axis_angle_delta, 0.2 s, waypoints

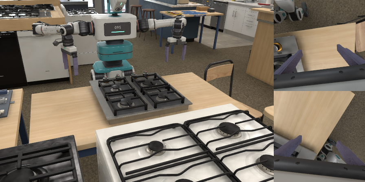R 371 -380 962, 0 0 -100, -93 -37 0, 128. L 369 379 961, -1 0 -100, -3 100 0, 128. Base. Camera 1855 -459 1529, -84 30 -45, 33 94 2

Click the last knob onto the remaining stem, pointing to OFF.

done
